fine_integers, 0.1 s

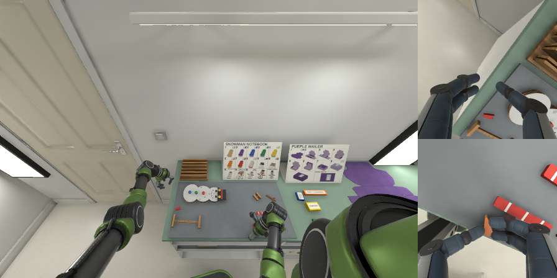R 295 -337 876, 2 -1 -100, 36 -93 1, 7, tips 0 -13 129, 12 11 130, -12 12 131. L 682 157 949, 0 0 -100, 27 -96 0, 28, tips 0 23 145, 12 -22 147, -12 -22 146. Base. Camera 116 -19 1849, 72 -16 -68, -21 -98 0
29530,-33747,87557,30784,5662,260,685,0,-1250,12859,1151,1058,13004,-1152,1231,13077,68199,15738,94858,31115,4326,-24,2771,0,2314,14508,1152,-2157,14670,-1152,-2177,14640,0,0,0

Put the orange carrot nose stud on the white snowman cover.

31905,-32165,91012,28852,8654,2256,0,0,-1020,12684,1151,999,12989,-1152,923,12848,68164,15763,94878,31107,4324,-23,2839,0,2326,14502,1151,-2147,14675,-1151,-2241,14703,-2,3,3
